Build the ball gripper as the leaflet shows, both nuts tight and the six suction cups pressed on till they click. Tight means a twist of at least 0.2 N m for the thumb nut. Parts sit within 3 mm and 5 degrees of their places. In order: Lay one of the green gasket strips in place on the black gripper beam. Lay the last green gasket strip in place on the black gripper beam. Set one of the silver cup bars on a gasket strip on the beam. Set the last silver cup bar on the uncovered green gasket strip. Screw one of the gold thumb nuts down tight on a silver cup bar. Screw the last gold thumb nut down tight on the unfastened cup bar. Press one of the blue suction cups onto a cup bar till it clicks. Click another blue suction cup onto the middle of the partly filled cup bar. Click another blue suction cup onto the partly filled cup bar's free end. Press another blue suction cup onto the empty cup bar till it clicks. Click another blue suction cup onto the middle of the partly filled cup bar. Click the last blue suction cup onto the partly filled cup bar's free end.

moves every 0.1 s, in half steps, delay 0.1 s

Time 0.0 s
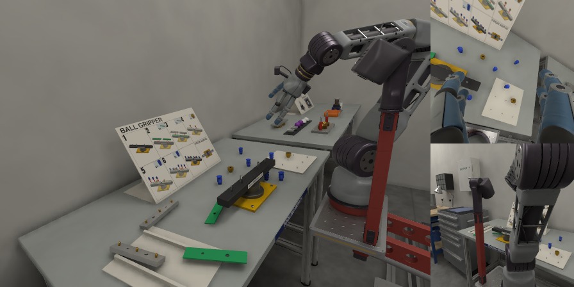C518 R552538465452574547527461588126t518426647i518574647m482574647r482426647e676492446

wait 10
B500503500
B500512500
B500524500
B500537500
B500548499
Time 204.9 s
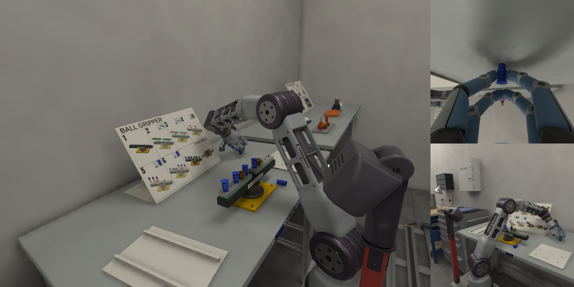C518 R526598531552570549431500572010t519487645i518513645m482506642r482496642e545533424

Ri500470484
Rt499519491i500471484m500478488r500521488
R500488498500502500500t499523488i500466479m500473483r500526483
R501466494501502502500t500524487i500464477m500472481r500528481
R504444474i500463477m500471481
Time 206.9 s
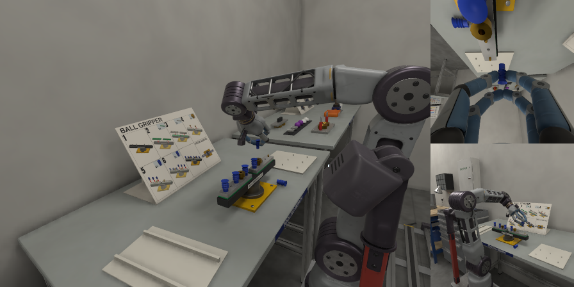C518 R535566453537569562416496554008t519489645i518512645m482506643r482496642e595520368

R502534482i501463476
R501518496i501463476
R500506500i501463476
Ri501463476
Ri501463476
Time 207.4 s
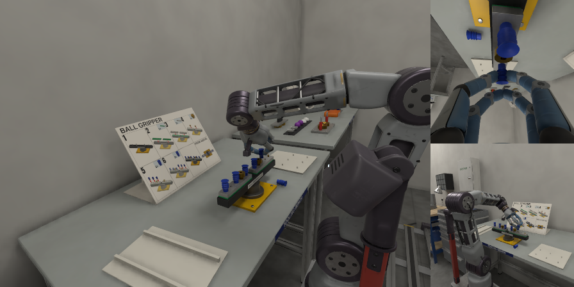C518 R536571448536570562413501549009t518488645i518513645m482506643r482496642e599520368

R500502500i501462476
R500506498500498500500i502462476
R499510498i502462476
R498512500i502461475
R500512500i502461475
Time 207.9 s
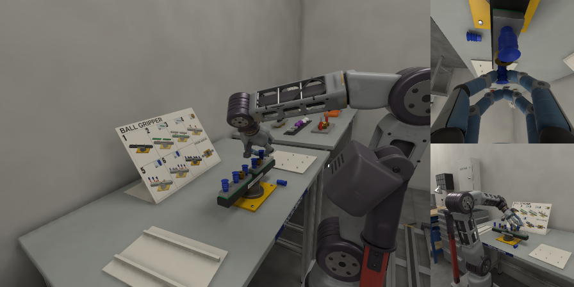C518 R536573447535570562413501549011t518487646i518514646m482506643r482496642e599520368

R502512500i502461475
R500514500500498500500t500527485i502461475
R500516500i502460475
R500518500i502460474
R500520500i502460475
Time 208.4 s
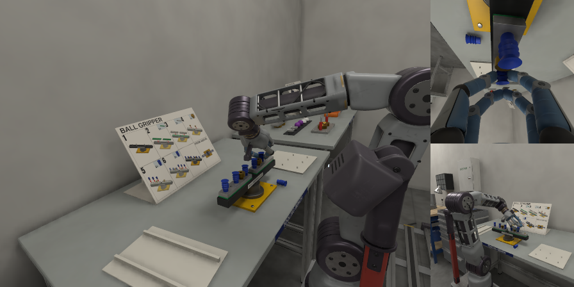C518 R536575447534570563412500548013t518486646i518515646m482506643r482496642e599520368

R500520502i502460474
R500520502i502460475
R500500500
hold
hold
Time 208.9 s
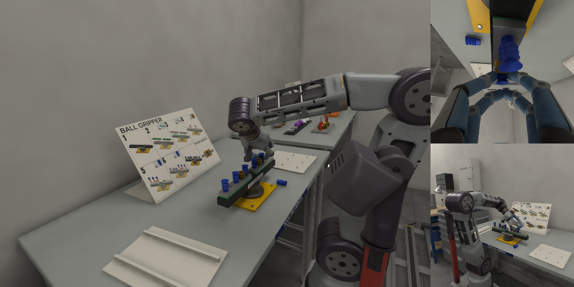C518 R536576447534570563412500548013t518486646i518515646m482506643r482496642e599520368

hold
hold
hold
R500500500
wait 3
R500502500500502500500t500524488i500465480m500475485r500525485
Rt500511496i500484494m500489495r500511495
R500504502500504500500t500499500i500499500m500501500r500499500
Ri500501500m500501500r500499500
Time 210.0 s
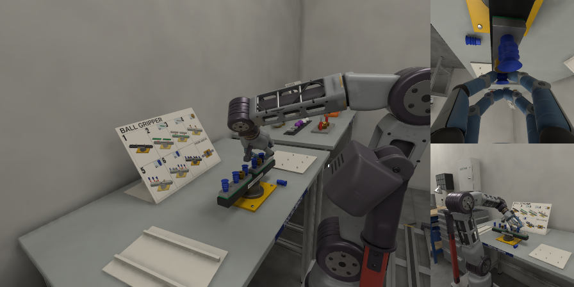C518 R536576447535570563413500549015t518485646i518516647m482507643r482496643e599520368

R500502500500504498500m500501500r500498500
R500502500t500500499m500501499r500499499
R500502500500504500500t500499500i500501500m500502500r500498500
R500498500t500494500i500506500m500508501r500492501
R497480495t501491500i500508499m500512502r500486502
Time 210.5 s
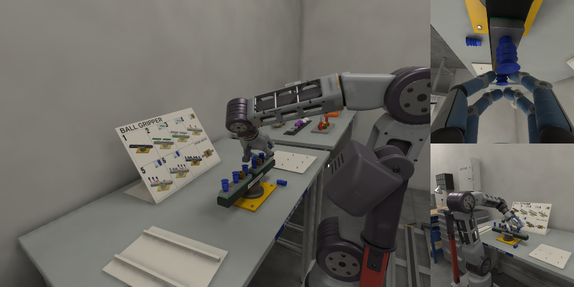C518 R536576447537570561414501551020t518482646i518518647m482510643r482493643e598520368

R494464492502502500500t501494501i500506500m500511503r500487503
R489454512504508507500t500499500i500502500m500508502r500491502
R488452538508514517500r500495502
R492450564516526535500
R495452577524538552500
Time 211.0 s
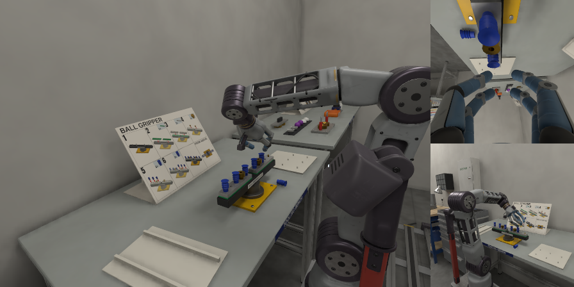C518 R534566451536570561419492557032t518476646i518524647m482522646r482478646e596520369

R503462579527546565500r500499500
R510476573526550575500m500501500
R520488561525552581500
R522498551522554584500
R525506541518556585500
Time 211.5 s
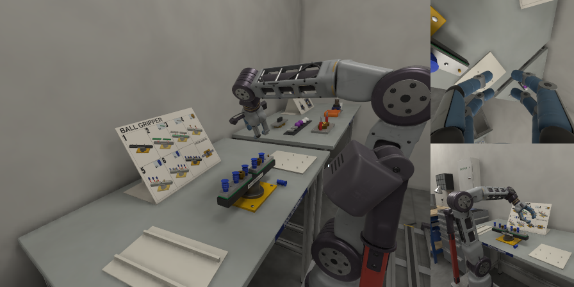C518 R536560470518574565471441576031t518476646i518524647m482523646r482477646e592519364

R524510535512558583500
R526514529507558584500
R525516525504558583500
R526516521500560582500
R526518519496560581500
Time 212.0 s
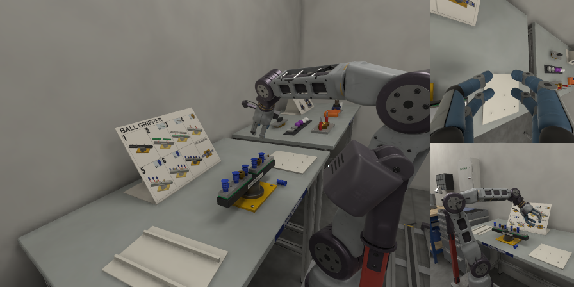C518 R541563478496575566555446564031t518476646i518524647m482524646r482477646e590521355

R525518515492562579500
R526518513489562578500
R524518510485560577500
R524518510482560578500
R523518508480562578500
